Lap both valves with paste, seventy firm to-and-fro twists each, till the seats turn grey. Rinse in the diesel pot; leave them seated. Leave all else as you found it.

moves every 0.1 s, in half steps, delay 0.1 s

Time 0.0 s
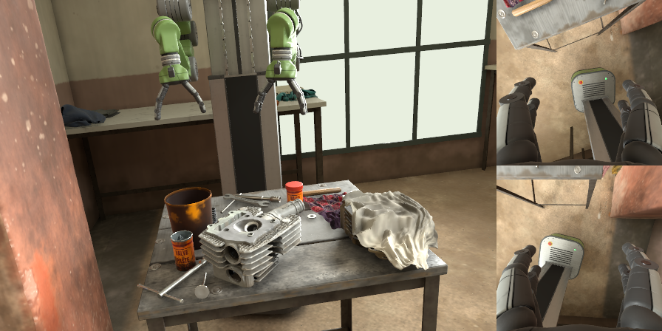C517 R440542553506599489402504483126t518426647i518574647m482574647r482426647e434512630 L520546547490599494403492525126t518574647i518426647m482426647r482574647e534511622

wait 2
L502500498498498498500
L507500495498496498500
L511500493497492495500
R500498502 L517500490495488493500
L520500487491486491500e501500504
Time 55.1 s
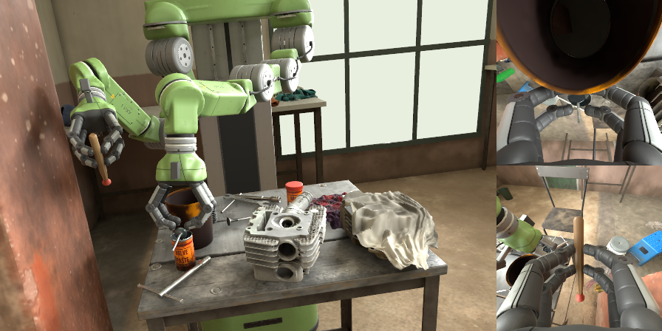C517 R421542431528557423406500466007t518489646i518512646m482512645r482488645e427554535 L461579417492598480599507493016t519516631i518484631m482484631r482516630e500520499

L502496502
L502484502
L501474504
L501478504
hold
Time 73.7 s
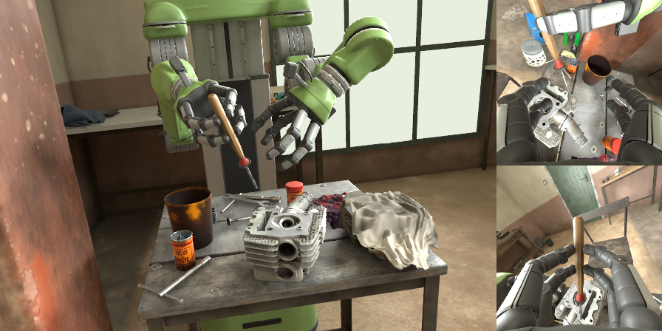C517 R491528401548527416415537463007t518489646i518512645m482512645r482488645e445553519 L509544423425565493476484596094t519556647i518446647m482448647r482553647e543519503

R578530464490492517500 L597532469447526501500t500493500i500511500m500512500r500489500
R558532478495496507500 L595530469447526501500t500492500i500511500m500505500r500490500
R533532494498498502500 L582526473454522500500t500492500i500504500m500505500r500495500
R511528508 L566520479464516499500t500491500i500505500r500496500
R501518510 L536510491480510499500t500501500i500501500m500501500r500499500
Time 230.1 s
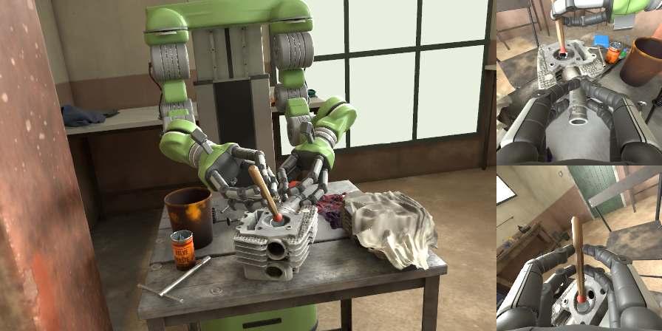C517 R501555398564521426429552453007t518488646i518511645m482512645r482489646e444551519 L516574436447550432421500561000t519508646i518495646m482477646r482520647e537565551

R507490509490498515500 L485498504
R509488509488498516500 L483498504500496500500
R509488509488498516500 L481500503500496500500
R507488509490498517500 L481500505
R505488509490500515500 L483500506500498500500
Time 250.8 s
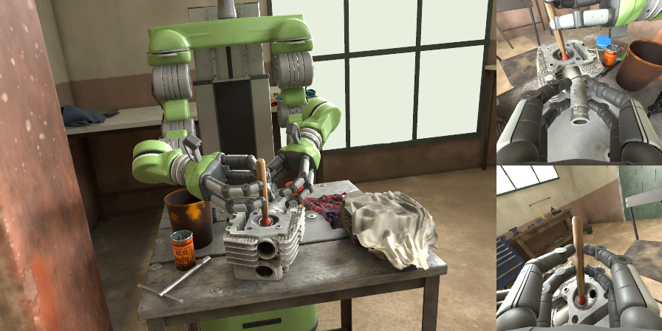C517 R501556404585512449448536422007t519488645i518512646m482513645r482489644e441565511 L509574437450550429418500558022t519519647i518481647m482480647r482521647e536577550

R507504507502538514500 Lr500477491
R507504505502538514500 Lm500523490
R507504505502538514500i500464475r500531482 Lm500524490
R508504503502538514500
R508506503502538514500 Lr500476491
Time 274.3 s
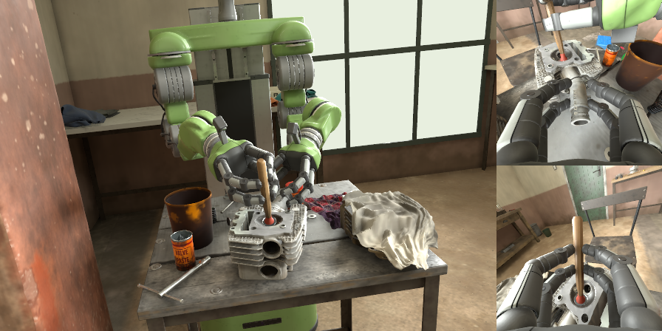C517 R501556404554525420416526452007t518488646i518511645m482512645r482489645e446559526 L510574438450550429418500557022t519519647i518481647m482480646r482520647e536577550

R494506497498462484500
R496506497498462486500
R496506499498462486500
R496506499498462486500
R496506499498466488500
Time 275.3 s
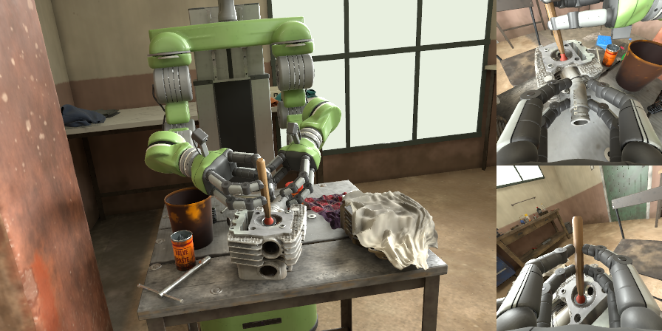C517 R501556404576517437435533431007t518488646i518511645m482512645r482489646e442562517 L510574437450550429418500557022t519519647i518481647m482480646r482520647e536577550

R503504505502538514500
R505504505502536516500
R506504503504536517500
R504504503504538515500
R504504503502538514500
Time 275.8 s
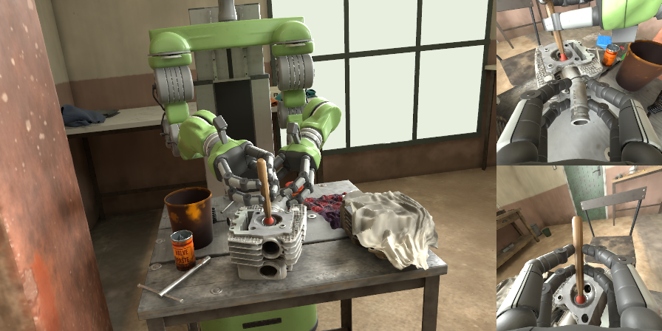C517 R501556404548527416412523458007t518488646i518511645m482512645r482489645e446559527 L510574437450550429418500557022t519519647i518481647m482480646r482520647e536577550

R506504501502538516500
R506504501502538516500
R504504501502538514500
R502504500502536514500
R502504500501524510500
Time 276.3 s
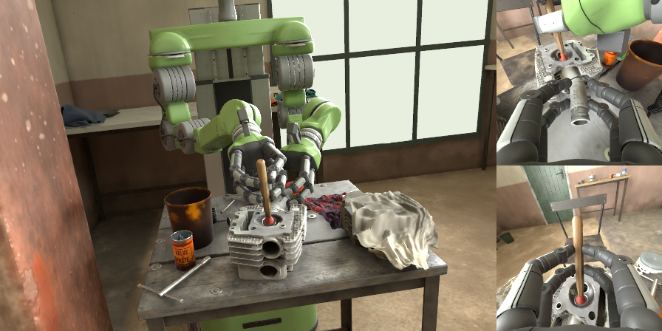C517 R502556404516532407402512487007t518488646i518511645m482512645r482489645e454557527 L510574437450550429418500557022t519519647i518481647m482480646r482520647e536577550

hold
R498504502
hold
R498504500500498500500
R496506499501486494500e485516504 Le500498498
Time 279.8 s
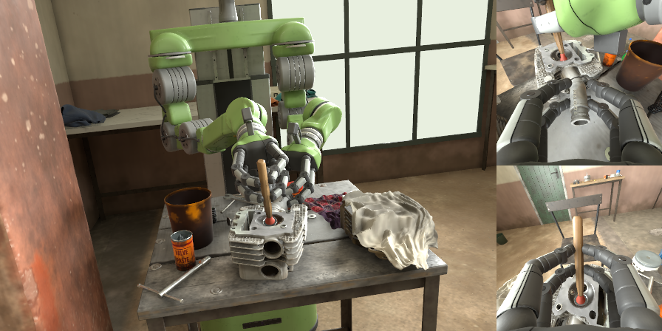C517 R502556404511533406401510492007t519488646i518511646m482512645r482489645e456557526 L510574437450550429418500557022t519519647i518481647m482480646r482520647e536577550

R492506501498464486500
R492506499498464486500
R492506499498462486500
R492506499498462486500
R492506499498462486500
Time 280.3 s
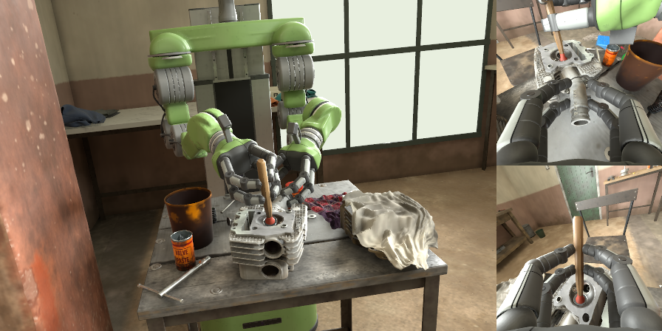C517 R502556404548527417413524457007t519488646i518511646m482511645r482488645e448559527 L510574438450550429418500557022t519519647i518481647m482480646r482520647e536577550

R494506499498462486500
R494506499498462486500
R494506499498462486500
R494506499498462486500
R494506499498462486500
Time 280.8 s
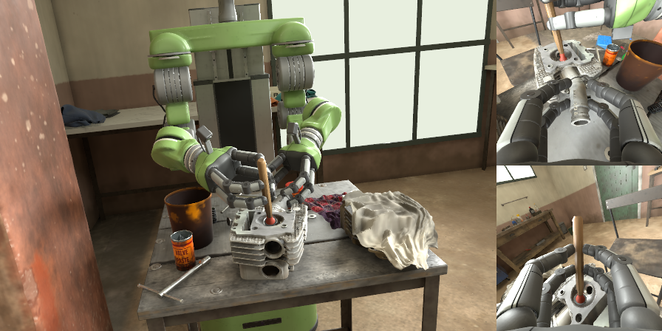C517 R502556404574518435433532433007t519488646i518511646m482512646r482488645e443562519 L510574438451551429418500557022t519519647i518481647m482480646r482520647e536577551

R494506499498466488500
R496504501500492498500
R499504504503520508500
R503502508502534514500
R503502506502536516500
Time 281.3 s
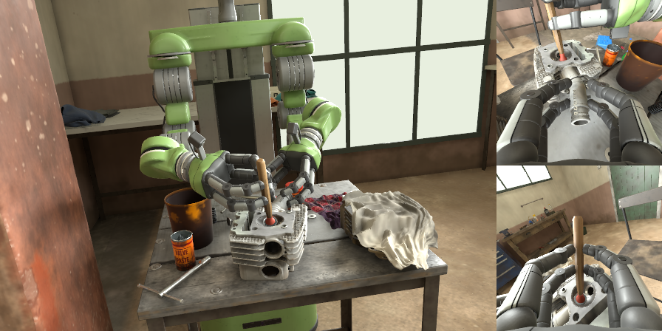C517 R501556404580514442441535427007t519488646i518511646m482512646r482489645e441563514 L510574437451550429418500557022t519519647i518481647m482480646r482520647e536577551

R503504505504536517500
R503504505504536517500
R501504504502536516500
R501504504502538516500
R504504503504538517500
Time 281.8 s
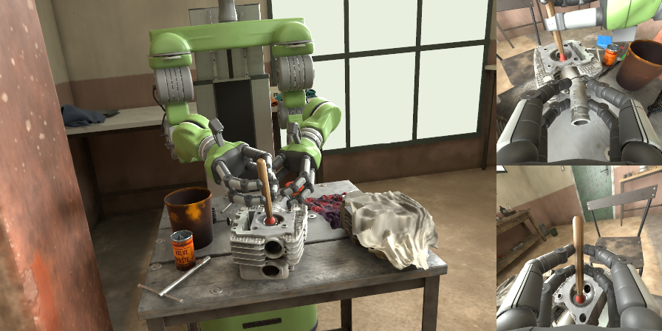C517 R502556404554525420416526452007t519488646i518511646m482511646r482488645e445560525 L510574438451550429418500557022t519519647i518481647m482480646r482520647e536577551

R504504503504538517500
R502504502502538516500
R502504500502538516500
R502506500502538514500
R502504500502536514500
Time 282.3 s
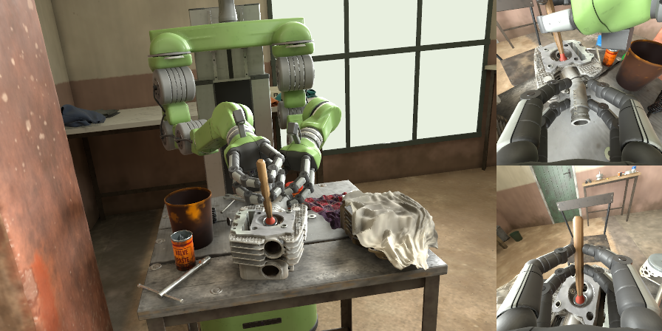C517 R502556404520532407402513483007t519488646i518511646m482511646r482488645e452558527 L510574438451550429418500557022t519519647i518481647m482480646r482520647e536577550

R500504500501524510500
hold
hold
R496504501
R496504501500498500500
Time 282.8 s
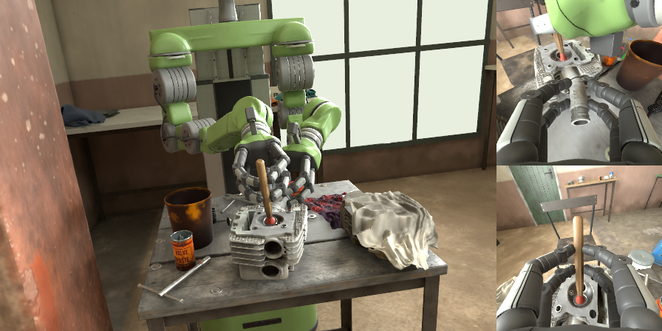C517 R502556404506533406400508497007t519488646i518511646m482511646r482488645e458557525 L510574437451550429418500557022t519519647i518481647m482480646r482520647e536577550

R496506499501486494500e485516504 Le500498498
R494506499499472490500
R492506501498464488500
R492506501498462486500
R492506499498462486500
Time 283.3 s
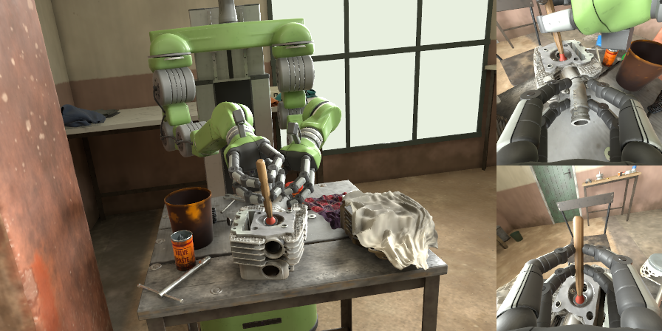C517 R502556404528531409404516477007t519488646i518511646m482511646r482488645e452559527 L510574438450550429418500557022t519519647i518481647m482480646r482520647e536576551

R492506499498462486500
R492506499498462486500
R492506499498462486500
R492506499498462486500
R494506499498462486500
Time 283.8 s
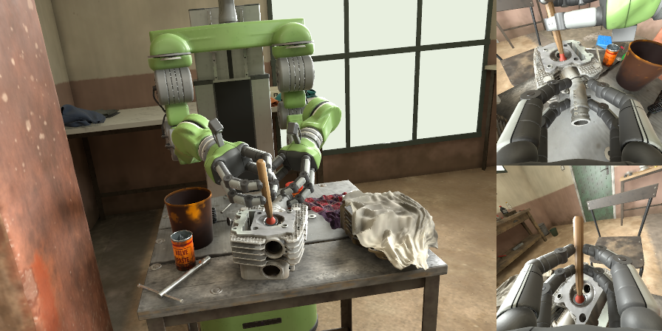C517 R502556404560523424421528446007t519488646i518511646m482511646r482488645e446561525 L510574438451550429418500557022t519519647i518481647m482480646r482520647e536576551

R494506499498462486500t499525486i501465478m501466479
R494506499498462486500
R494506499498462486500
R494506499498466488500
R495504503498492498500
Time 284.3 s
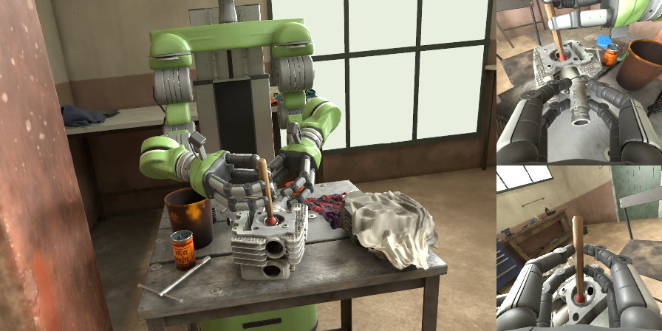C517 R501556404585512448448536423007t518488646i518511646m482512646r482488645e441563513 L510574438451551429418500557022t519519647i518481647m482480646r482520647e536576551

R499504506501520510500
R501504508504534515500
R501504506504536517500
R501504504504536517500
R501504504504538517500
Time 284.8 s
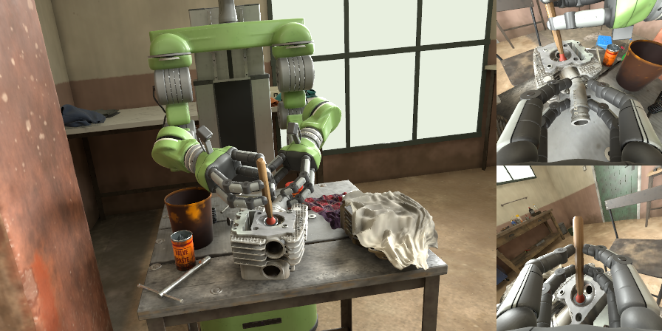C517 R501556404573518434433532433007t518488646i518511646m482512646r482488645e443563519 L510574438451550429418500557022t519519647i518481647m482480646r482520647e536576551

R501504504504538517500i501465478
R503504505502536516500
R502504502502536516500
R502504502504538517500
R502506502504538517500
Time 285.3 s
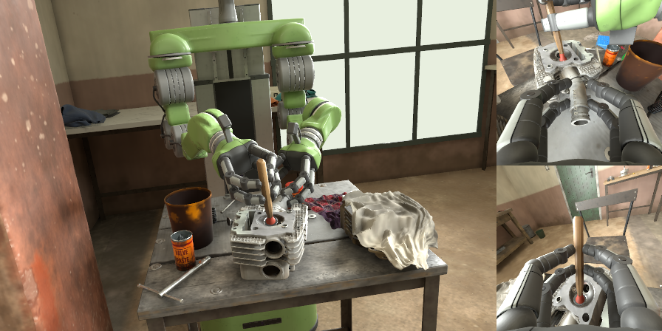C517 R502556404541528413409522464007t518488646i518511646m482511646r482488645e448559527 L510574438451550429418500557022t519519647i518481647m482480646r482520647e536576551

R502506502502538516500
R502506500502538516500
R502506500502534514500
R498506500501508504500
R494506501501480494500
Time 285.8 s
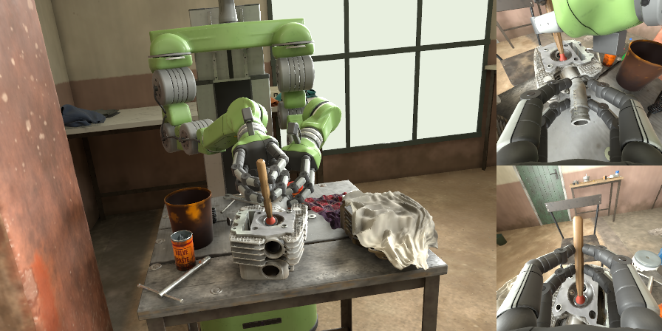C517 R502556404511533406401510492007t518488646i518511646m482512646r482488645e456558526 L510574438451550429418500557022t519519647i518481647m482480646r482520647e536576551

R490506501500468488500
R490506499498464486500
R492506499498462486500
R492506501498462486500
R492506501498462486500
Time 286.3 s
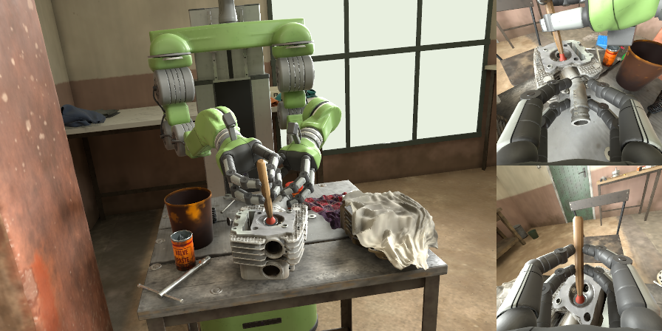C517 R502556404542529414409522464007t518488646i518511646m482511646r482488645e449559527 L510574438451550429418500557022t519519647i518481647m482480646r482520647e536576551

R492508499498462486500
R492508499498462486500
R494506499498462486500
R494506499498462486500
R492506499498462486500
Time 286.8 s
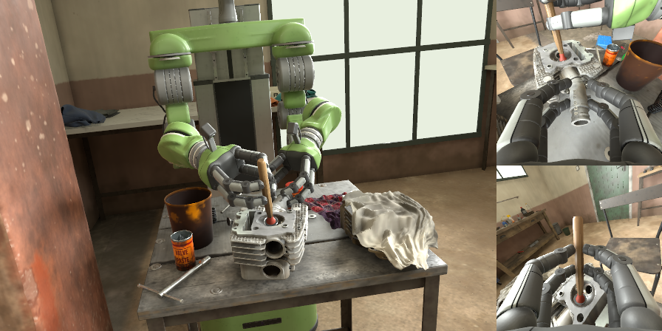C517 R502556404571519433431532436007t518488646i518511646m482512646r482488645e444562521 L510574438451551429418500557022t519519647i518481647m482480646r482520647e536576551

R492506499498462486500
R494506499498466488500
R496504501498492500500
R499504506501520510500
R501504508504532515500
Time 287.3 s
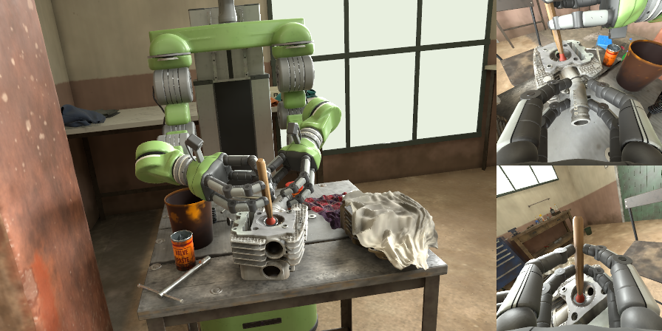C517 R501556404586511449449536422007t518488646i518511646m482512646r482488645e441563511 L510574437451551429418500557022t519519647i518481647m482480646r482520647e536576551

R501504506504536517500t500525486m501465478
R503504505504538517500
R501504504504538517500
R501504504504536517500
R501504504502536516500
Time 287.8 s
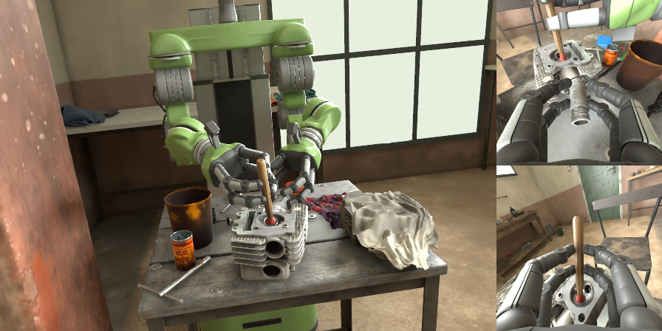C517 R502556404560523423420528446007t518488646i518511646m482511646r482488645e445562524 L510574438451550429418500557022t519519647i518481647m482480646r482520647e536576551

R501504504502538516500
R502504502504538517500
R502506502504538517500
R502506500502538516500
R502506500502538516500
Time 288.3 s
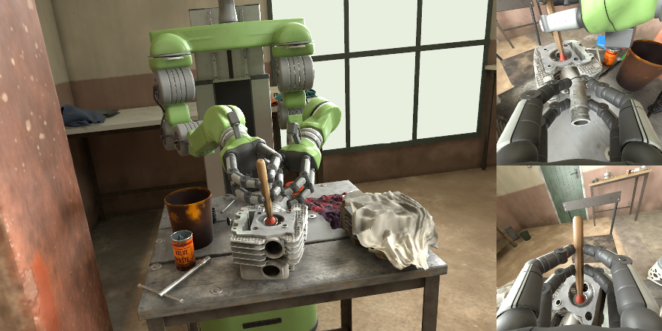C517 R502556404527531409404517477007t518488646i518511646m482511646r482488645e451559528 L510574438451550429418500557022t519519647i518481647m482480646r482520647e536576551

R502506500504536517500
R500504500503524510500
hold
R496506501500502502500
hold
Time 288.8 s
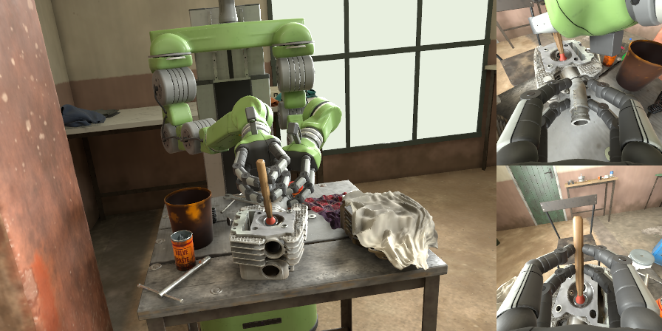C517 R502556404506533406400509497007t518488646i518511646m482511646r482488645e458557525 L510574437451550429418500557022t519519647i518481647m482480646r482520647e536576551

R496506499500498500500
R494506499501486494500e485518504 Le500498498
R492508501499472490500 Lm500534485
R492508501498464488500
R492506499498462486500
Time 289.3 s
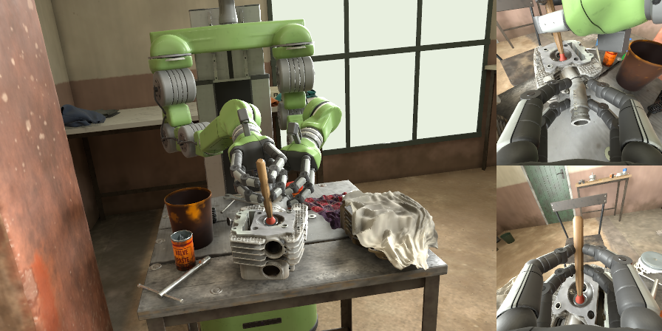C517 R502556404520532407402514483007t518488646i518511646m482511646r482488645e455560526 L510574438450550429418500557022t519519647i518481647m482480646r482520647e536576551

R492506499498462486500
R492506499498462486500
R492506499498462486500
R492506499498464486500 Lm500534484
R492506499498462486500
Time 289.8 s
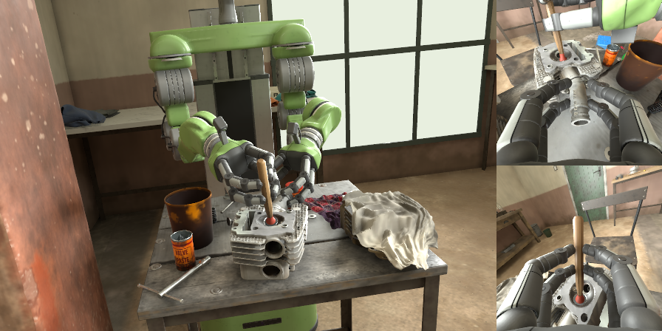C517 R502556404554525420416526451007t518488646i518511646m482511646r482488645e447561526 L510574438451550429418500557022t519519647i518481647m482480647r482520647e536576551

R494506499498462486500
R494506499498462486500
R492506499498462486500
R492506499498460486500
R494506499498466488500
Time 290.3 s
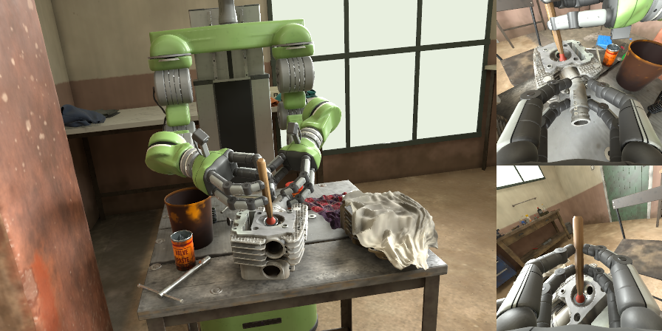C517 R501556404581514443442535426007t518488646i518511646m482511646r482488645e442564516 L510574438451551429418500557022t519519647i518481647m482480646r482520647e536576551

R496504501500492498500
R499504506503520510500
R503504508504534517500
R503504506504536517500
R501504504504536517500
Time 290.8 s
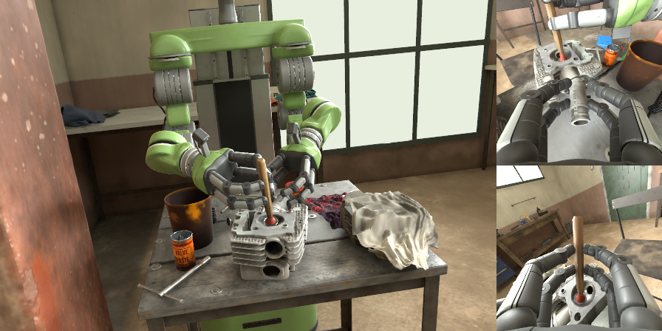C517 R502556404576517437435533431007t518488646i518511646m482512646r482488645e442564516 L510574437451550429418500557022t519519647i518481647m482480647r482520647e536576551

R501504504502538516500
R501504504502538516500
R501504504504536517500
R502504502504536517500
R504506503502538516500
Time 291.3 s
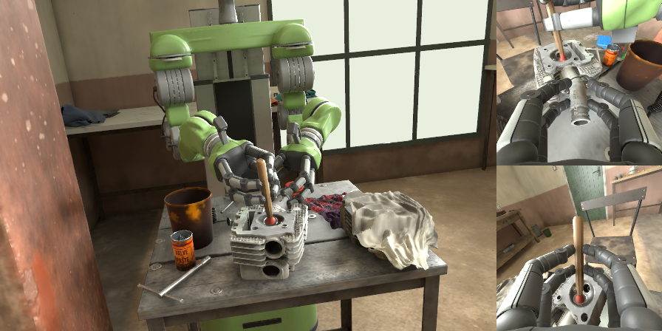C517 R502556404548527416413524458007t518488646i518511646m482511646r482488645e447561526 L510574438451550429418500557022t519519647i518481647m482480647r482520647e536576551

R504506503502538516500
R502506502504538517500
R502506500504538517500
R502506500502534514500
R498506500499508504500
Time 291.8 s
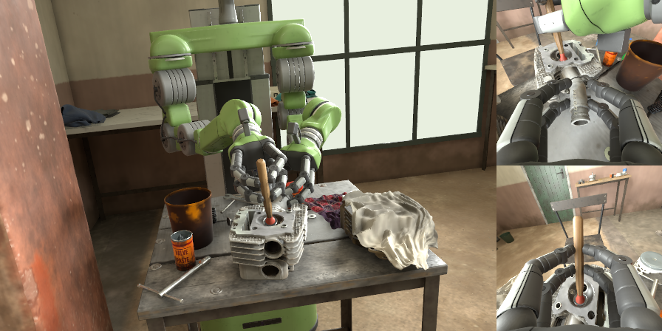C517 R502556404513533407401511490007t518488646i518511646m482512646r482488645e454558526 L510574438451550429418500557022t519519647i518481647m482480647r482520647e536576551

R494506499499480492500
R490506501500468486500
R490506501498464486500
R492506499498462486500
R492506499498462486500
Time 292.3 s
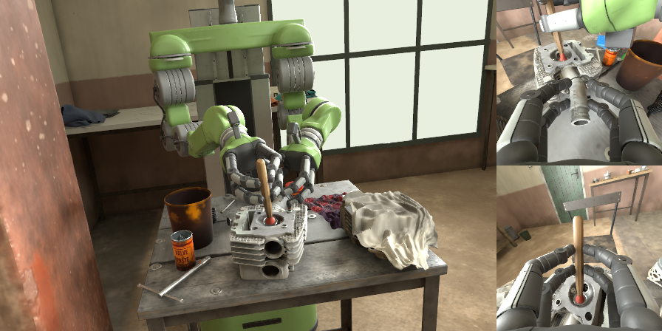C517 R502556404535530411407519470007t518488646i518511646m482511646r482488645e451559527 L510574438450550429418500557022t519519647i518481647m482480646r482520647e536576551

R492506499498462486500
R492506499498462486500
R494506499498462486500
R494506499498462486500
R494506499498462486500
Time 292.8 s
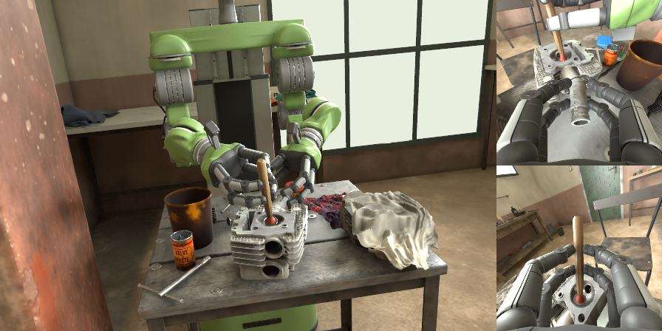C517 R502556404566521428426530440007t518488646i518511646m482512646r482488645e444562523 L510574438451550429418500557022t519519647i518481647m482480646r482520647e536576551

R494506499498462486500
R494506499498462486500
R494506499498466488500
R496504501500492498500
R499504504503520510500
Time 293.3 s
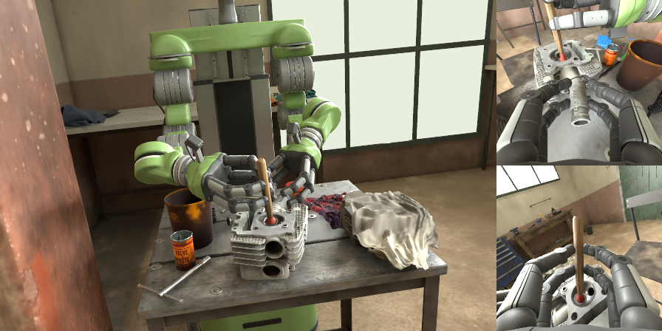C517 R501556404586510450450536421007t518488646i518511646m482512646r482488645e440563511 L510574438451551429418500557022t519519647i518481647m482480646r482520647e536576551

R503504508502534516500
R503504506504536517500
R501504504504536517500
R501504504504538517500
R503504505502538516500
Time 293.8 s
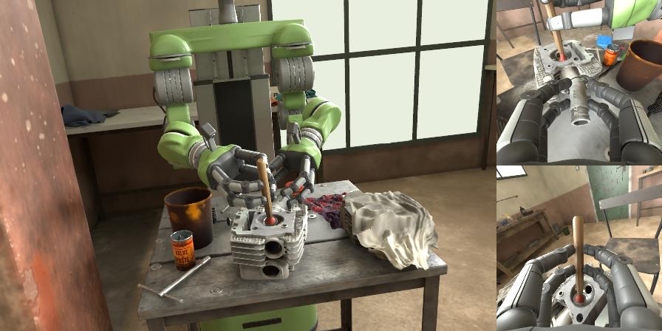C517 R501556404566521428425530441007t518488646i518511646m482511646r482488645e444563521 L510574438451550429418500557022t519519647i518481647m482480646r482520647e536576551

R503504505502538516500
R502504502504538517500
R502504502504536517500 Lm500535483
R502506502502538514500
R502506500502538514500
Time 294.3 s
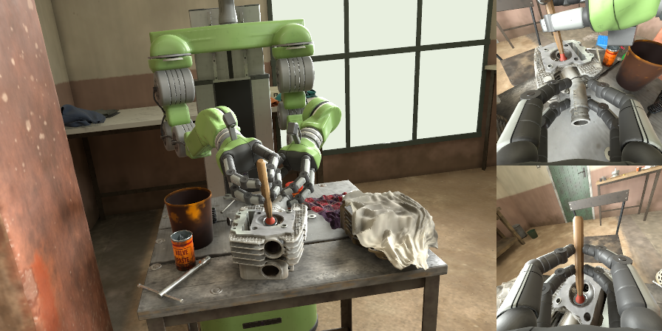C517 R502556404538530412408520467007t518488646i518511646m482511646r482488645e449560527 L510574438451550429418500557022t519519647i518481647m482480646r482520647e536576551

R502506500502538516500
R502504500502536516500
R500504502501524510500
hold
hold
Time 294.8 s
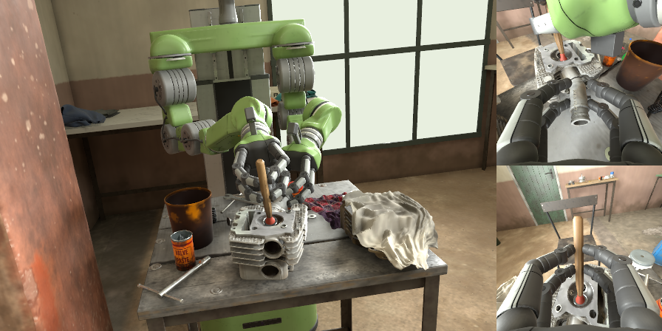C517 R502556404506533406400509497007t518488646i518511646m482512646r482488645e458558525 L510574437450550429418500557022t519519647i518481647m482480646r482520647e536576551

hold
R496506499501486496500e485516504 Le500498498
R494506499499470490500
R492506499498462486500
R492506499498462486500
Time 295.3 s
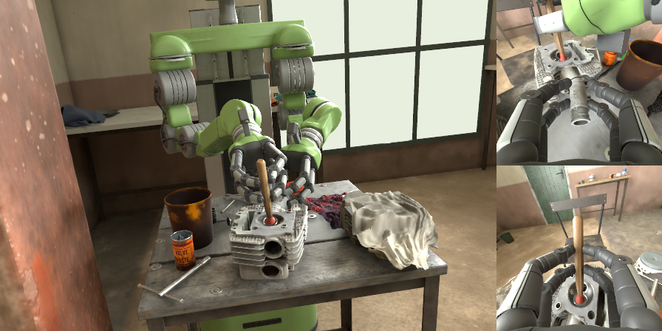C517 R502556404520532407402514483007t518488646i518511646m482511646r482488645e455560526 L510574438450550429418500557022t519519647i518481647m482480646r482520647e536576551

R492506499498464486500i501465477m501465477r501535477
R492506499498462486500
R492506499498462486500
R492506499498462486500
R494506499498462486500
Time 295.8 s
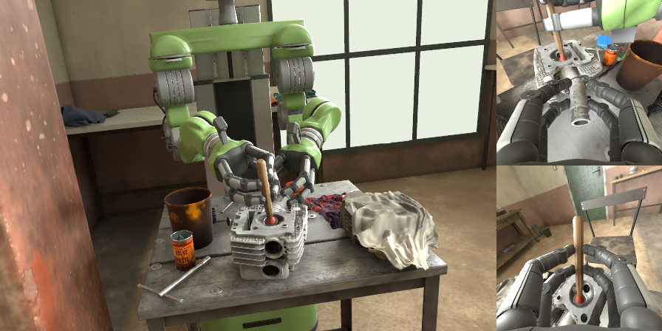C517 R502556404554525420416526452007t518488646i518511646m482511645r482488645e447562526 L510574438451550429418500557022t519519647i518481647m482480646r482520647e536576551

R494506499498462486500
R494506499498462486500
R494506499498462486500
R494506499498460486500
R494506499498466488500
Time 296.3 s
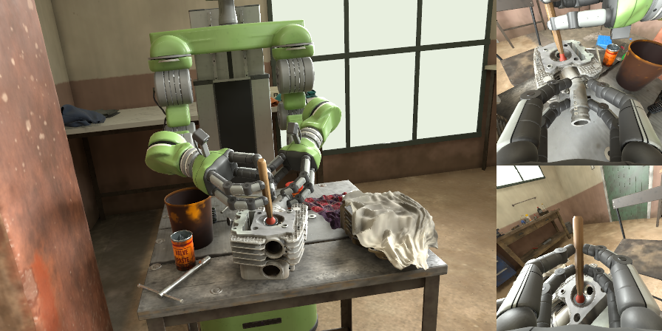C517 R502556404581514443442535426007t518488646i518511646m482511646r482488645e442564516 L510574438451551429418500557022t519519647i518481647m482480646r482520647e536576551

R496504501500492498500
R499504506503520508500
R503502508502534514500
R503504506502536516500
R501504506504536517500
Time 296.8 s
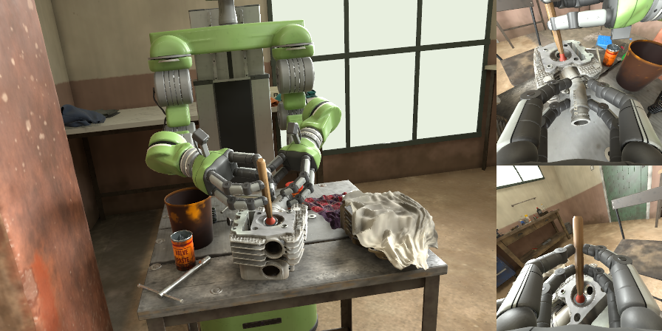C517 R501556404576516437435533431007t518488646i518511646m482511646r482488645e442565516 L510574437451550429418500557022t519519647i518481647m482480646r482520647e536576551

R501504504504538517500
R503504505504538517500
R503504505504536517500
R502504502502538516500
R502504502502538516500
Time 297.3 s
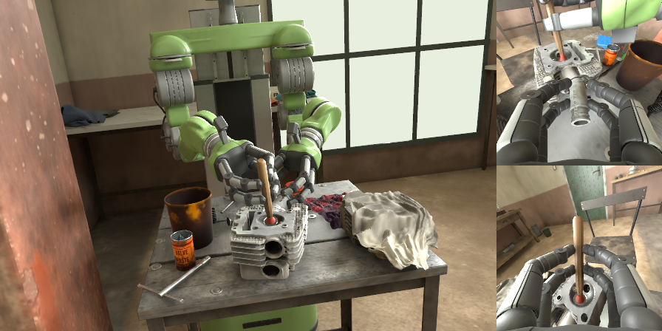C517 R502556404548527416412523458007t518488646i518511646m482511645r482488645e447561526 L510574438451550429418500557022t519519647i518481647m482480646r482520647e536576551

R504504503504538517500
R502506500504538515500
R502506500502538514500
R502504502502534514500
R498504502501508504500
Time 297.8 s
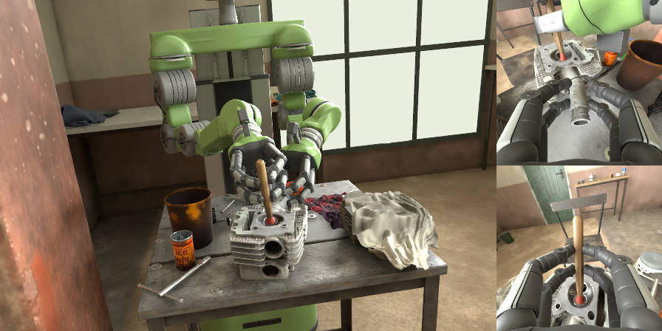C517 R502556404513533406401511490007t518488646i518511646m482511645r482488645e455559526 L510574438451550429418500557022t519519647i518481647m482480646r482520647e536576551

R494506499499480494500
R492506501498466488500
R492506501498464486500
R492506499498464486500
R492506499498462486500
